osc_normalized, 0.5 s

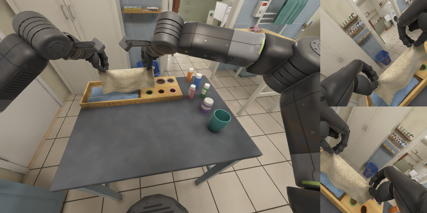R 630 -38 191, 25 5 -97, 95 19 25, 2, tips 16 40 123, 24 58 125, 6 56 125, -10 43 56, -22 42 51. L 634 142 190, 25 -6 -97, -94 22 -26, 0, tips 16 -41 123, 23 -55 125, 6 -55 124, -10 -43 56, -22 -42 51. Base. Head -9 37. Camera 171 -13 447, 66 -12 -74, -15 -99 3

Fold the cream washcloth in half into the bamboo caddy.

[0.511, 0.406, -0.062, 0.020, -0.130, 0.015, 1.00, 0.000, 0.000, 0.000, 0.000, 0.000, 0.000, 0.000, 0.000, 0.000, 0.000, 0.000, 0.000, 0.000, 0.000, 0.000, 0.489, 0.424, -0.062, -0.036, -0.129, 0.032, 1.00, 0.000, 0.000, 0.000, 0.000, 0.000, 0.000, 0.000, 0.000, 0.000, 0.000, 0.000, 0.000, 0.000, 0.000, 0.000, 0.000, 0.000, 0.000, 0.000, 0.000]
